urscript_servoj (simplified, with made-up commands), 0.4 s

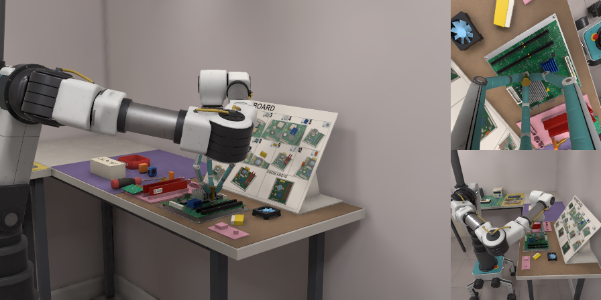R joints 77 50 -64 102 -100 103 110, 523 -205 58, 0 0 -100, -46 89 0, 12, tips 0 -12 199, 11 7 199, -11 6 199. Torso joints 268. Base. Camera -540 -1380 510, 67 71 -21, 73 -69 0
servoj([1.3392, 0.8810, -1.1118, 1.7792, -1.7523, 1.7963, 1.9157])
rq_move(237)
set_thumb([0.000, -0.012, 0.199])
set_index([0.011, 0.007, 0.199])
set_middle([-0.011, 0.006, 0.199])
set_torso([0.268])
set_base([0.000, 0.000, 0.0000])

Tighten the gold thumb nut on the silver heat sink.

servoj([1.2996, 0.8645, -1.0535, 1.7785, -1.7785, 1.8314, 2.8763])
rq_move(235)
set_thumb([0.000, -0.014, 0.199])
set_index([0.012, 0.007, 0.199])
set_middle([-0.012, 0.007, 0.199])
set_base([0.000, 0.000, -0.0001])
